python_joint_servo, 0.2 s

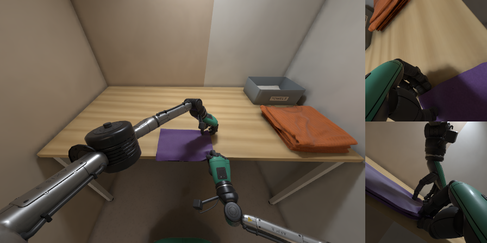R joints 16 50 -66 119 -67 -62 104, 446 -120 11, 77 5 -64, 64 5 77, 0, tips 16 40 125, 22 54 127, 4 56 126, -13 47 122, -27 49 110. L joints 78 -7 -80 35 90 -53 -49, 598 -134 19, 10 7 -99, -16 99 5, 30, tips 15 -24 124, 21 -70 125, 4 -69 125, -13 -70 121, -28 -71 109. Torso joints 245. Base. Head 0 34. Camera 142 0 505, 75 0 -66, 0 -100 0
right.servo_j([0.285, 0.878, -1.155, 2.078, -1.164, -1.084, 1.818])
right.gripper.move(0.000)
right.move_thumb(0.016, 0.040, 0.125)
right.move_index(0.022, 0.054, 0.127)
right.move_middle(0.004, 0.056, 0.126)
right.move_ring(-0.013, 0.047, 0.122)
right.move_little(-0.027, 0.049, 0.110)
left.servo_j([1.368, -0.128, -1.398, 0.613, 1.562, -0.917, -0.851])
left.gripper.move(0.030)
left.move_thumb(0.015, -0.024, 0.124)
left.move_index(0.021, -0.070, 0.125)
left.move_middle(0.004, -0.069, 0.125)
left.move_ring(-0.013, -0.070, 0.121)
left.move_little(-0.028, -0.071, 0.109)
torso.move(0.245)
base.move(0.000, 0.000, 0.000)
head.move(0.001, 0.600)

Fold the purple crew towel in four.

right.servo_j([0.286, 0.875, -1.156, 2.070, -1.163, -1.081, 1.822])
right.move_thumb(0.022, 0.084, 0.097)
right.move_index(0.018, 0.024, 0.112)
right.move_middle(0.005, 0.042, 0.119)
right.move_ring(-0.012, 0.047, 0.122)
left.servo_j([1.376, -0.139, -1.418, 0.595, 1.561, -0.926, -0.836])
left.gripper.move(0.022)
left.move_thumb(0.015, -0.029, 0.124)
left.move_index(0.021, -0.066, 0.125)
left.move_middle(0.004, -0.064, 0.125)
left.move_ring(-0.013, -0.066, 0.121)
left.move_little(-0.028, -0.066, 0.109)
